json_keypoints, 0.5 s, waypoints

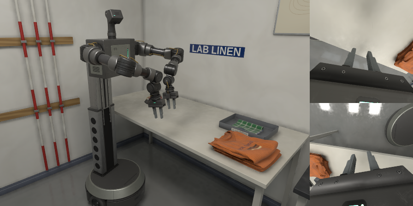R 528 -102 181, 17 4 -98, -98 -4 -17, 34. L 519 108 182, 17 -3 -98, 98 4 17, 33. Base. Camera 1202 -1264 736, -49 81 -32, 85 52 1
{"right": {"points": [507.2, -107.3, 299.4, 554.2, -101.3, 186.0, 501.3, -103.3, 176.7]}, "left": {"points": [498.2, 111.8, 299.8, 545.4, 108.9, 186.3, 492.8, 106.9, 177.1]}, "base": [0.0, 0.0, 0.000]}

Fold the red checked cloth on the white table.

{"right": {"points": [506.5, -105.4, 300.1, 553.7, -99.5, 186.7, 500.7, -101.6, 177.3]}, "left": {"points": [497.1, 112.6, 300.2, 544.4, 109.5, 186.8, 491.8, 107.4, 177.5]}, "base": [0.0, 0.0, 0.271]}
